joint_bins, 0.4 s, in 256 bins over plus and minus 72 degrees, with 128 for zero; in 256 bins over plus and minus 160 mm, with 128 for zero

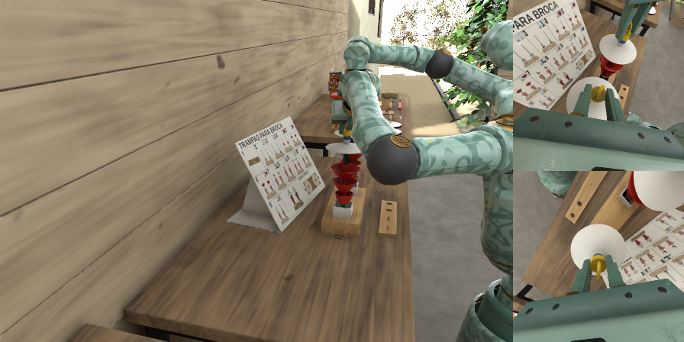R joints 129 0 -98 56 -106 120 -147, 576 7 1054, 0 0 -100, 31 95 0, 26. L joints 106 67 -69 123 -99 71 -17, 512 177 1059, 43 -61 -67, -82 -57 -1, 25. Torso joints 212. Base. Camera -12 1258 1344, 59 -74 -33, -79 -62 -2

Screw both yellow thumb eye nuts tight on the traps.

128 128 128 128 128 128 128 53 128 128 128 127 128 128 127 94 128 128 128 128
